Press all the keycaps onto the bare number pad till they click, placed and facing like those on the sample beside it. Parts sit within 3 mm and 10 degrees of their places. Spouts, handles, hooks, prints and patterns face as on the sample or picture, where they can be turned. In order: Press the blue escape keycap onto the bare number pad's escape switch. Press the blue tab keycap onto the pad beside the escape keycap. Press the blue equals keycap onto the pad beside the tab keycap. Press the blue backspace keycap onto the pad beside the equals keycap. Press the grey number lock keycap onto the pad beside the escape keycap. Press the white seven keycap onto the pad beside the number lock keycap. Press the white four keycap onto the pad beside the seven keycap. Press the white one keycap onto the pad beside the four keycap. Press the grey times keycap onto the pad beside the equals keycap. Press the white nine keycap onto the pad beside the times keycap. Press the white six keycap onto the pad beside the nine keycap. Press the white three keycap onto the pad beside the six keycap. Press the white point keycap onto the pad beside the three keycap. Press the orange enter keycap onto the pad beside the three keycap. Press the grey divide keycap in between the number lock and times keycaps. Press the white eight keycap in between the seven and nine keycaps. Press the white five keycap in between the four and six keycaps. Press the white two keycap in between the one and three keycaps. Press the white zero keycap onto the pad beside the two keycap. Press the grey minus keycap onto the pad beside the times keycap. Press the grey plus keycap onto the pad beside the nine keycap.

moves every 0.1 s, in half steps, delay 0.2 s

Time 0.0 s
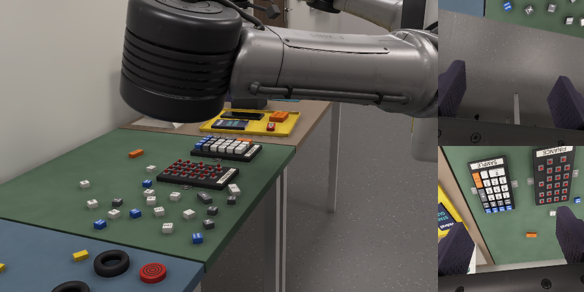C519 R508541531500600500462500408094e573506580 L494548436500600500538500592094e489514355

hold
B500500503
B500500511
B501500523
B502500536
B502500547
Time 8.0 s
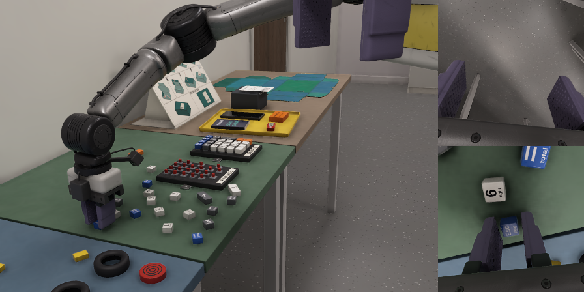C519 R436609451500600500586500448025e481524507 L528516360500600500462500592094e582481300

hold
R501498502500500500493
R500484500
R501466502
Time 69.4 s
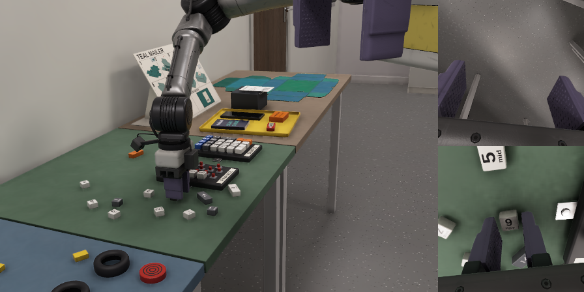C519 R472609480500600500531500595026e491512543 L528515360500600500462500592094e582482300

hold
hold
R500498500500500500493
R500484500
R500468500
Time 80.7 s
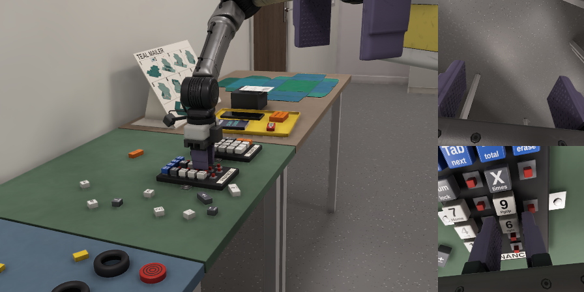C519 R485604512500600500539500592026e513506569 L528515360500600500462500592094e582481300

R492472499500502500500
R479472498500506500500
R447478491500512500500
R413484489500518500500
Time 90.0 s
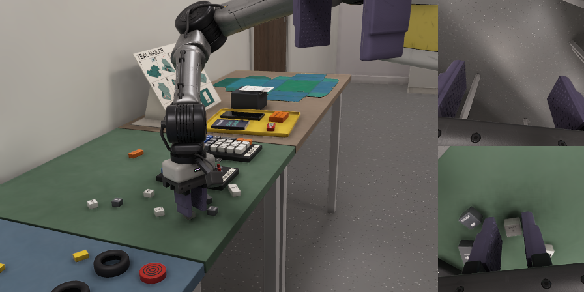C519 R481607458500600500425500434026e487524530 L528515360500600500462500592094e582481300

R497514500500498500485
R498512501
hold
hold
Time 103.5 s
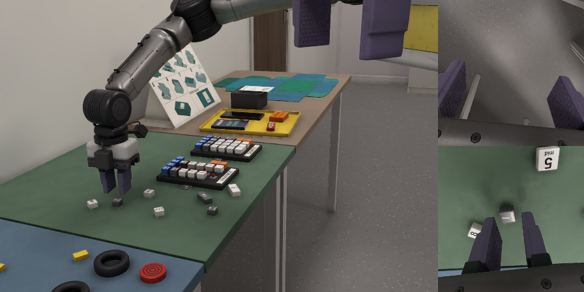C519 R440603475501600500596499472026e485515530 L528515360500600500462500592094e582482300

R500506500500500500500
hold
hold
R501508502
R500516503500502500485
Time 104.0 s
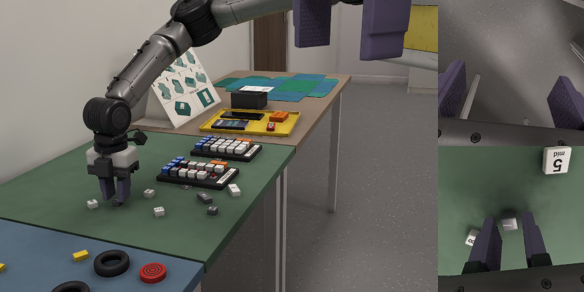C519 R439607475500600500596500472026e485518528 L528515360500600500462500592094e582482300

hold
hold
hold
hold
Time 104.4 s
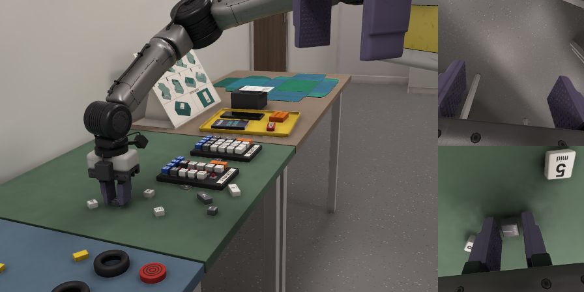C519 R440609476500600500596500471026e485519528 L528515360500600500462500592094e582482300

R500502500
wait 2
R500498500500500500493
R500484500
R501466502e498474511
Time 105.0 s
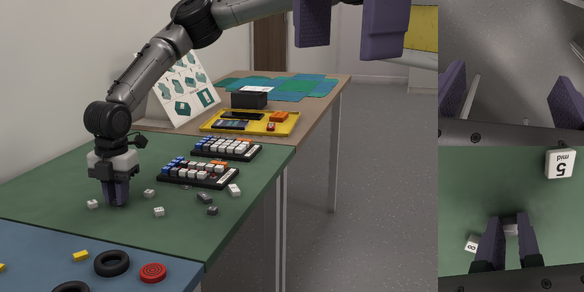C519 R439609475500600500596500471017e485519528 L528515360500600500462500592094e582482300

R507446510
R516440523500502500500
R541454550500504500500
R565476577500506500500
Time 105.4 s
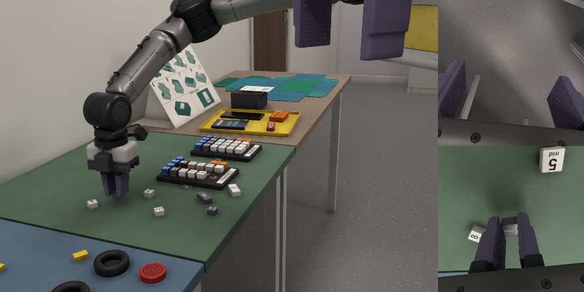C519 R440602476500600500596500471017e485515531 L528515360500600500462500592094e582482300

R583496598500508497500
R589504606500510497500e568480601
R587510605500510500500e571482592
R582512597500508500500
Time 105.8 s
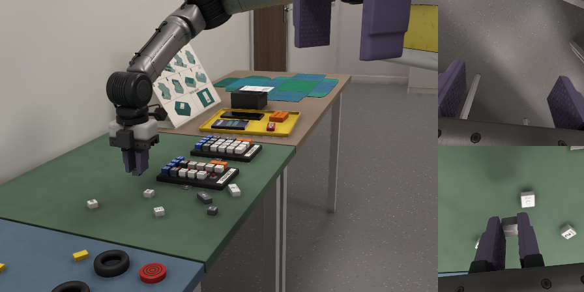C519 R452596490500600500595500467017e493510548 L528515360500600500462500592094e582482300

R562512573500506500500
R540508545
R516504518500502500500
R505502506
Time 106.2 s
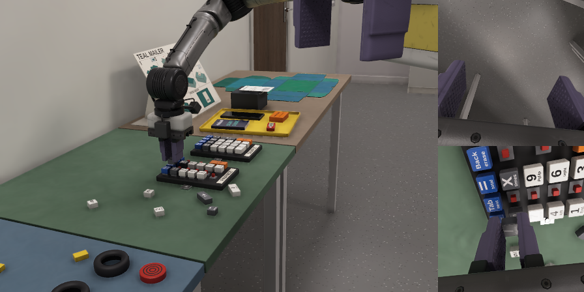C519 R467598508500600500593500462017e508506565 L528516360500600500462500592094e582481300

hold
hold
R500510500
R499522498
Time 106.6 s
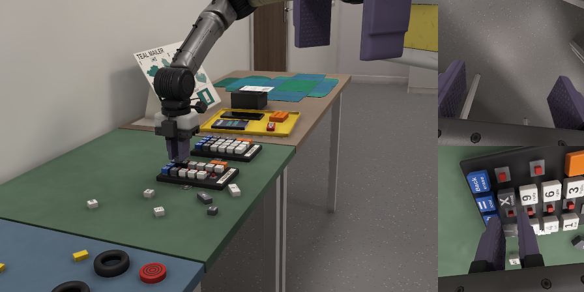C519 R471599512500600500592500461017e510506567 L528515360500600500462500592094e582481300

R500526500
R502520499
R504514499
hold
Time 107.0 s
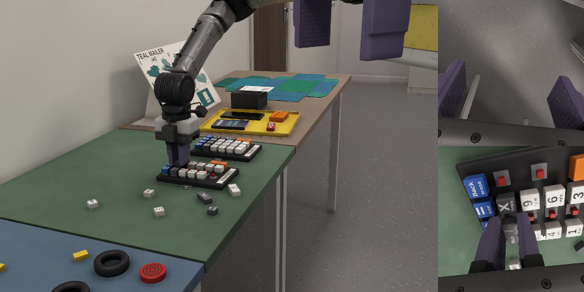C519 R471602512500600500592500461017e509507566 L528515360500600500462500592094e582481300

R506506498
hold
hold
R503504500499500498510
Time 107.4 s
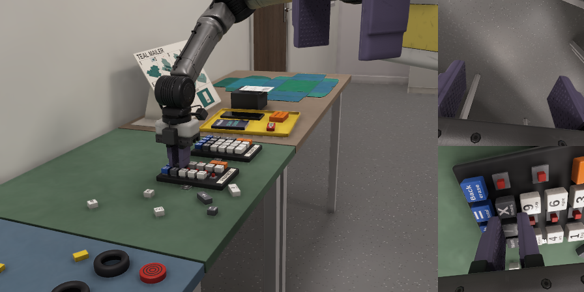C519 R471603512499600500592501461017e509508565 L528515360500600500462500592094e582481300

R500502500499500498509
hold
R500500500
R494494502
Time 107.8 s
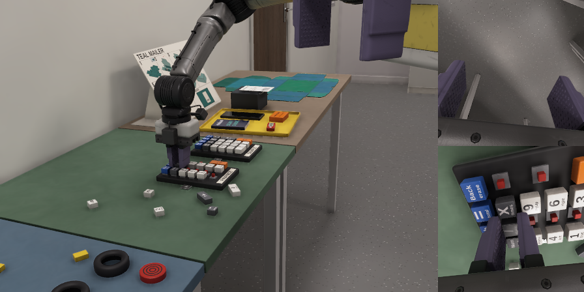C519 R471603512500600500592500461021e509508565 L528516360500600500462500592094e582481300

R494490502500500500482
R498490501
hold
hold
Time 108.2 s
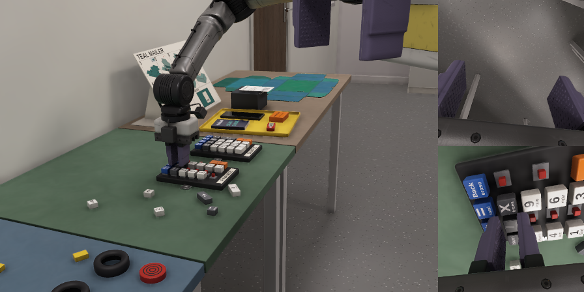C519 R470602512500600500592500461013e509508566 L528515360500600500462500592094e582481300

hold
R500508500
R503516500
R506526498
R509530499
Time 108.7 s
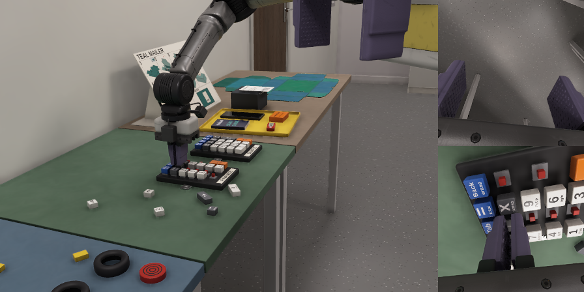C519 R470602512500600500592500461006e509508566 L528515360500600500462500592094e582481300

R510530497
hold
hold
R506514498
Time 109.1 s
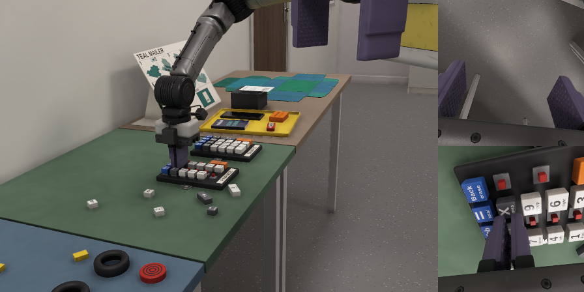C519 R471603512500600500592500461006e509508565 L527516361500600500462500592094e582481300

R500496497500500500520
R497486495500502500500
R489478491500504500500
R464474474500512500500e475490479
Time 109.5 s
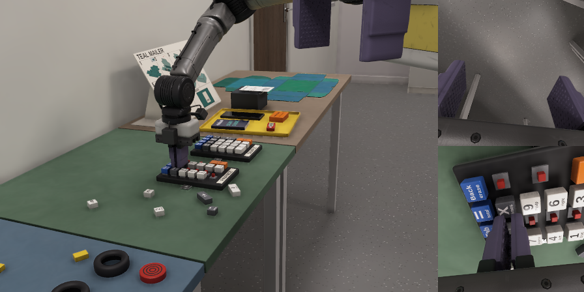C519 R471603512500600500592500461006e509508565 L528516360500600500462500592094e582482300

R439474450500522500500e454494457
R416480425500532500500
R401490411500538500500
R394500407500542500500
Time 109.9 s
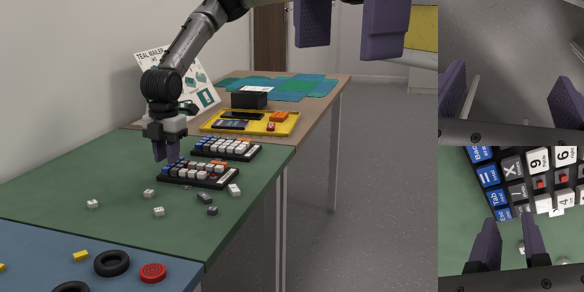C519 R462598505500600500587500451026e504507561 L528515360500600500462500592094e582482300

R392506405500542500500
R397514409500540500500e439526381
R404520414500538503500
R427526436500528503500
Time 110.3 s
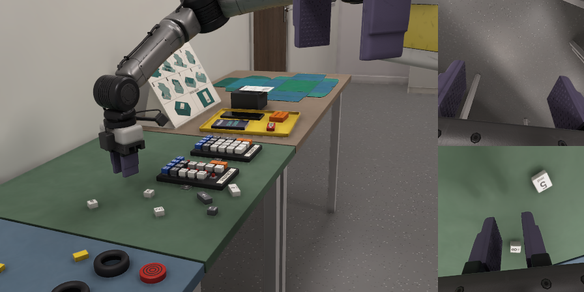C519 R440598486501600500569499427026e490512542 L528515360500600500462500592094e582481300

R455532461500518500500
R481534487
R493530497501502502500
R500520503
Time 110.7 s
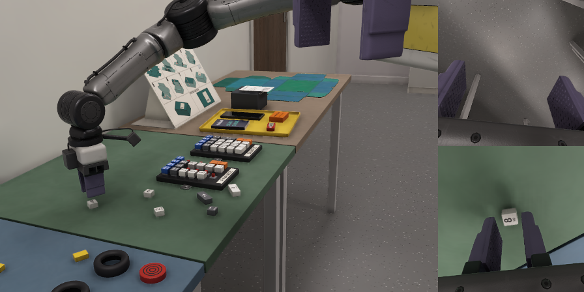C519 R427603474501600500555499416026e482518521 L528515360500600500462500592094e582482300

hold
hold
hold
hold
R498508501
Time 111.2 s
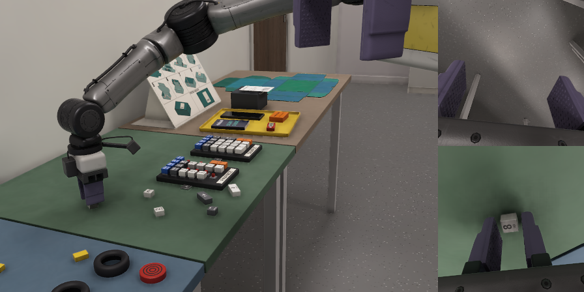C519 R426607474500600500554500416026e482521518 L528515360500600500462500592094e582482300

R498514501500500500486
R500512500
R500506500
hold
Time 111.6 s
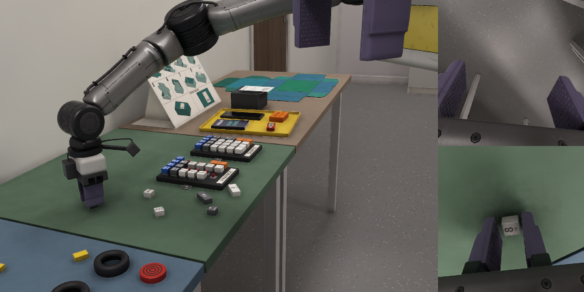C519 R426608474500600500554500416026e482522518 L528515360500600500462500592094e582482300

hold
hold
R500498500500500500493
R500484500
R501466502
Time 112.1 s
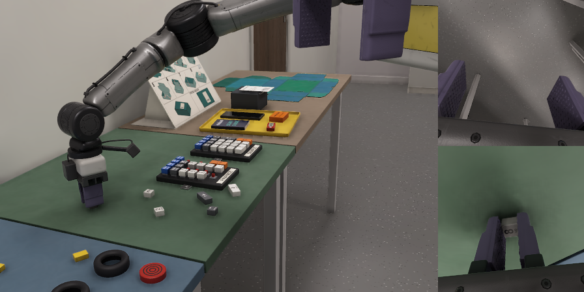C519 R426609474500600500554500416017e482522517 L528515360500600500462500592094e582482300

R507448507500496500500
R522440516500492500500e506456550
R550452535500484500500e516456574
R577474556500474500500e532466595
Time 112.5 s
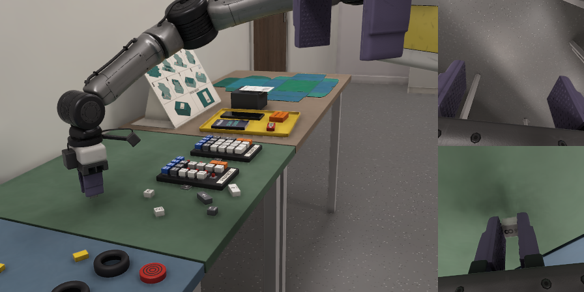C519 R427601475500600500556500417017e482519521 L528515360500600500462500592094e582482300

R601492573499466498500e545474608
R613500582499462498500e557478610
R614506583500462497500e562478603
R614510583500460497500
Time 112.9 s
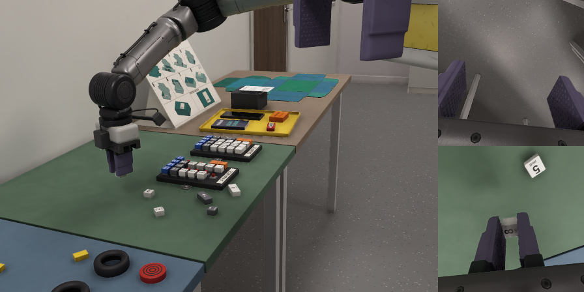C519 R444595487499600500571500430017e488511539 L528515360500600500462500592094e582481300

R612512580500462500500
R602512574500466500500
R578510554500474497500
R548508532500482497500
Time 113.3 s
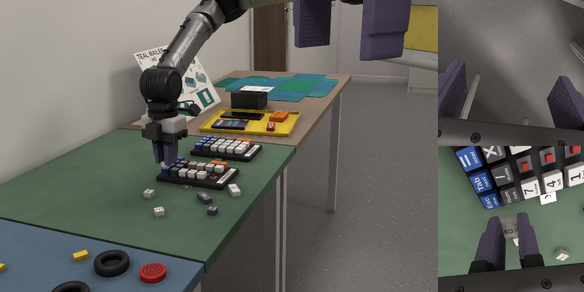C519 R467597503499600500587501451017e502507559 L528515360500600500462500592094e582482300

R520504515500492500500
hold
hold
hold
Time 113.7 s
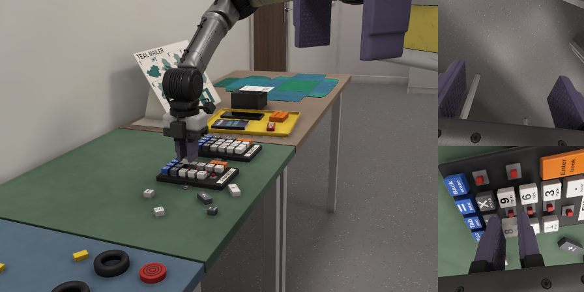C519 R476598510500600500592500461017e511506567 L528515360500600500462500592094e582482300

R499512498
R500522500
R501524502
R500520500
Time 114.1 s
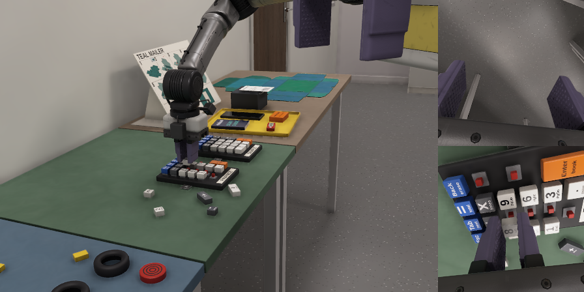C519 R476600510500600500592500461017e511507567 L528515360500600500462500592094e582482300

R503514500
R504508499
hold
hold
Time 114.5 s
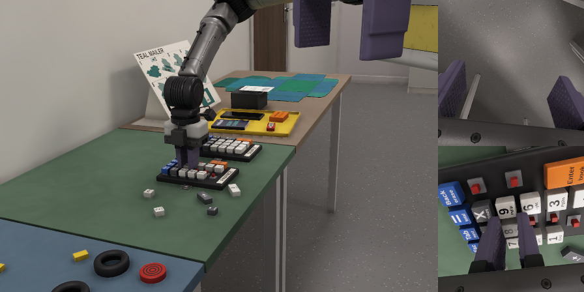C519 R476603510500600500592500461017e510508566 L528515360500600500462500592094e582482300

R503504500500500500510
R500502500500500500509
R498502501
hold
R502496499
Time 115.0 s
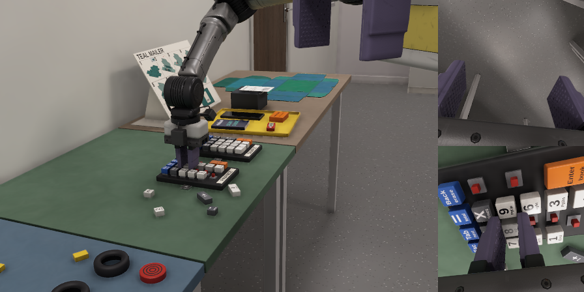C519 R476603510500600500592500461023e510508566 L528516360500600500462500592094e582482300

R503490498500500500480
R500490500
R498494501
hold
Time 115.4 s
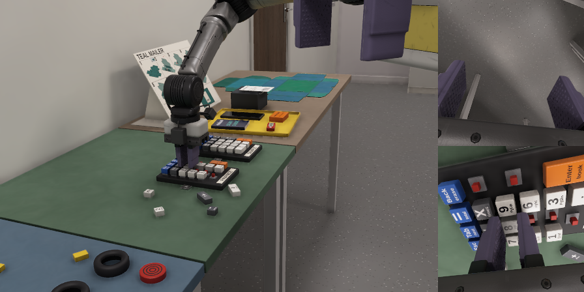C519 R476602510500600500592500461013e510508566 L528515360500600500462500592094e582482300

hold
R502508499
R502516499
R506526498e490506490
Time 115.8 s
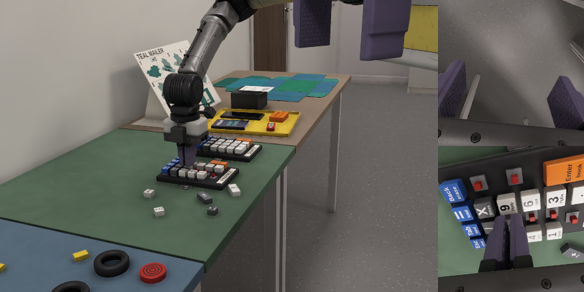C519 R476602510500600500592500461004e510508567 L528515360500600500462500592094e582482300

R509530499e489508488
R509532499e490508490
hold
hold
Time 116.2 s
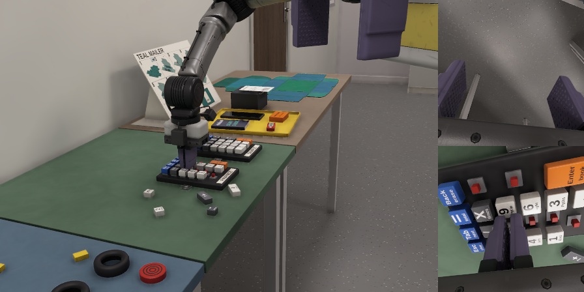C519 R476603510499600500592501461004e509508566 L527515361500600500462500592094e582481300

hold
R504514499
R500498500499500498522
R496486498
R491478491500500500500
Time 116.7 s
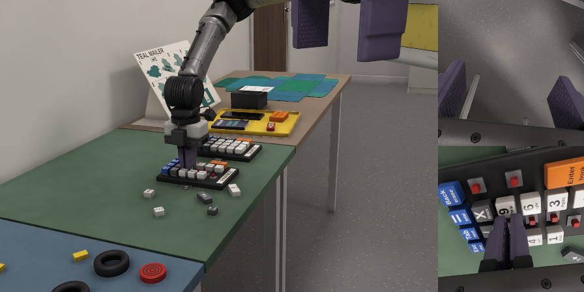C519 R476603510500600500592500461004e509508566 L528516361500600500462500592094e582482300

R475476476
R463480455
R447488437500498500500
R439496426
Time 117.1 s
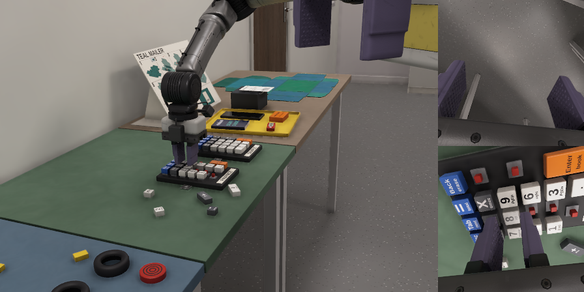C519 R475600509500600500592500461023e508507565 L528515360500600500462500592094e582481300

R435506423500498500500e439514426
R440514427500498500500e444512425
R454524447
R471530467
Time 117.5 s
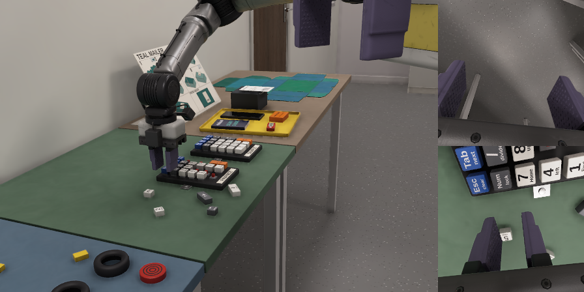C519 R462599494501600500593499462026e497509553 L528515360500600500462500592094e582481300

R488532487
R497530495
R500518500
hold
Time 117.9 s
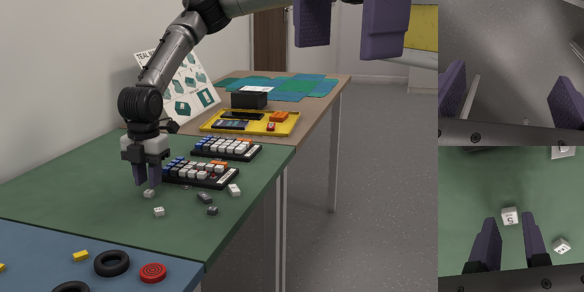C519 R455603486501600500593499463026e491513543 L528515360500600500462500592094e582481300

hold
hold
hold
R501510502500498500500
R500516503500498500485
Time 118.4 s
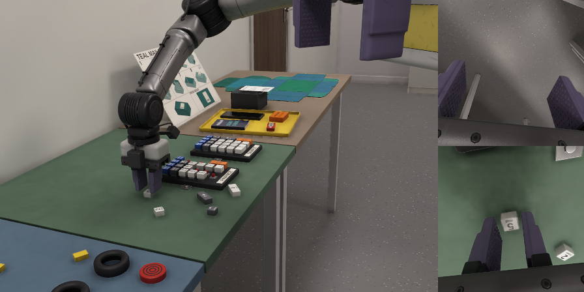C519 R455606485500600500593500463026e491514542 L528515360500600500462500592094e582481300

R500514503
hold
hold
hold
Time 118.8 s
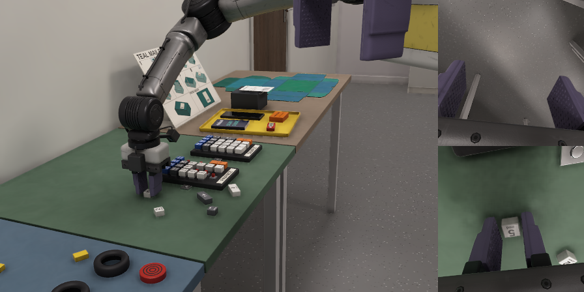C519 R455609486500600500593500463026e491515542 L528515360500600500462500592094e582481300

hold
R500498500500500500493
R500484500
R500468500
R505452504500508500500
R511444509500520500500
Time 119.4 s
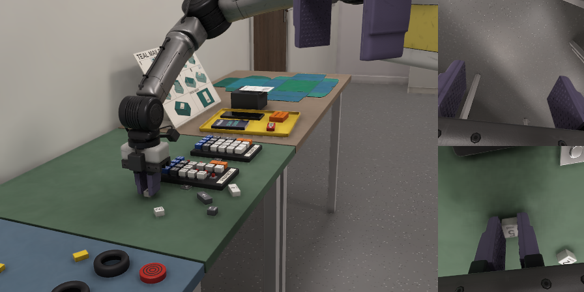C519 R455608486500600500593500463017e491515542 L528515360500600500462500592094e582481300

R525456521500546500500
R540476535500572500500e528480546
R554492545500590500500
R559498548500600500500
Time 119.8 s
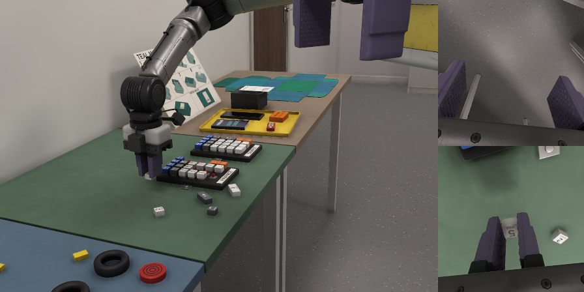C519 R458598488500600500586500449017e494510548 L528515360500600500462500592094e582481300

R561504550500606500500
R561508550500606500500
R558508547499602498500
R553508543499594498500e541494537
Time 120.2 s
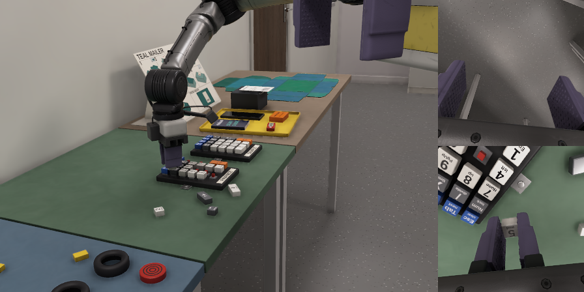C519 R469597497499600500534500406017e503509559 L528515360500600500462500592094e582482300

R539506534500570500500e529488526
R524506520500546500500e516490516
R511504509500522500500e506498505
Re505502504
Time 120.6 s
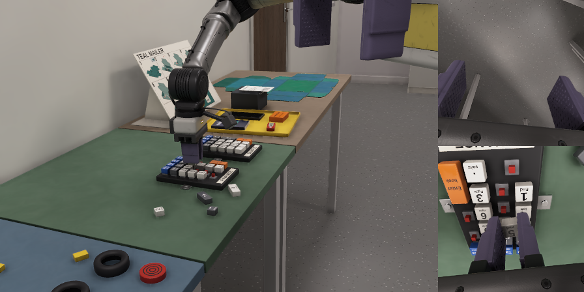C519 R480598506500600500471500404017e511507567 L528515360500600500462500592094e582481300

hold
hold
R499510498
R499520498
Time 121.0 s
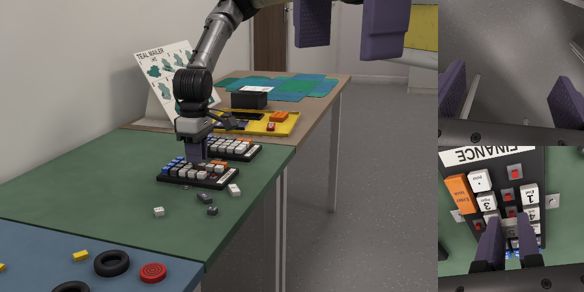C519 R482599507500600500461500408017e512507568 L528515360500600500462500592094e582481300

R502524499
R502522499
R504514499
R504508499
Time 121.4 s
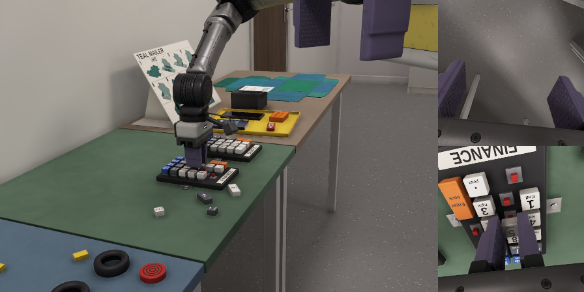C519 R482602507500600500462500408017e511509567 L528515360500600500462500592094e582481300

hold
hold
R503504500500502500510
R498502501500502500509
hold
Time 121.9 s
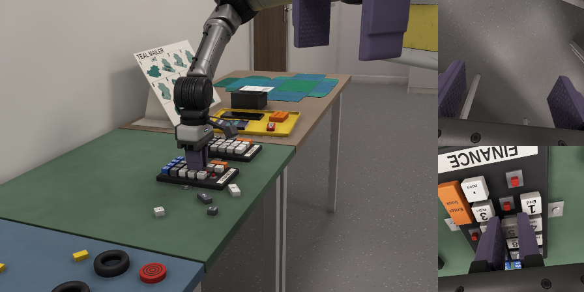C519 R482603507500600500462500408017e511509567 L528515360500600500462500592094e582481300

hold
R500496500
R501490502
R500490500500500500481
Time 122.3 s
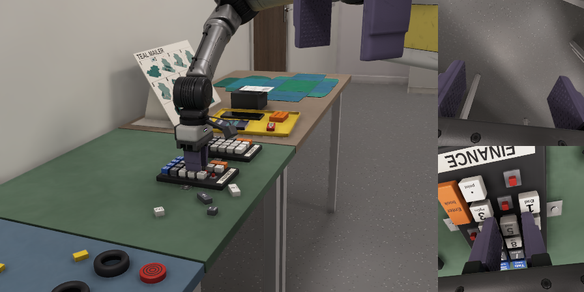C519 R481603507500600500461500408026e511509567 L528515360500600500462500592094e582481300

hold
hold
hold
R501504502
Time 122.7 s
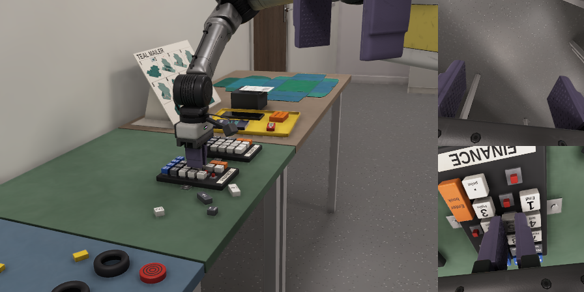C519 R482602507500600500461500408008e511509567 L528515360500600500462500592094e582481300

R500510500
R503520500
R507528500
R510530500
